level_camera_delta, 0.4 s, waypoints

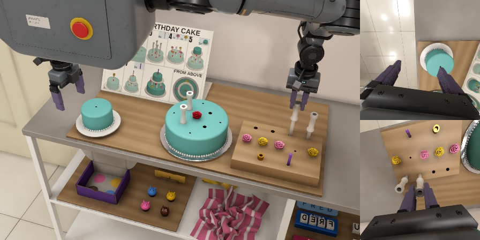R 391 862 1087, 0 100 0, -95 0 30, 23. L -358 869 1124, 4 100 -2, 48 0 88, 94. Base. Camera 1054, 1 65 76, 100 -1 0

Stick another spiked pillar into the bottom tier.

R464451508500500500496 L500500500 B500500500
